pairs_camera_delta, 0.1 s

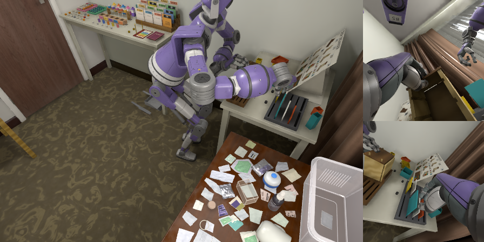R 455 -134 971, 16 57 81, 70 -64 32, 14, tips 15 33 124, 24 61 125, 6 62 125, -10 40 66. L 381 -323 1230, 83 43 -36, -1 64 77, 1, tips 15 -37 124, 23 -54 125, 6 -53 125, -10 -43 56. Base. Camera 1590, -3 -68 -74

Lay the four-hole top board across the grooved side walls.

R: position x=+0 y=+0 z=+0 grip=+1 thumb thumb_x=+0 thumb_y=+0 thumb_z=+0 index index_x=+0 index_y=+0 index_z=+0 middle middle_x=+0 middle_y=+0 middle_z=+0 ring ring_x=+0 ring_y=+0 ring_z=+0 | L: position x=+0 y=+0 z=+0 rotation rx=+0.0 ry=+0.0 rz=-0.1 grip=+2 thumb thumb_x=+0 thumb_y=+1 thumb_z=+0 index index_x=+0 index_y=-1 index_z=+0 middle middle_x=+0 middle_y=-1 middle_z=+0 ring ring_x=+0 ring_y=+0 ring_z=+0 | base forward=+0 left=+0 turn_left=+0.0
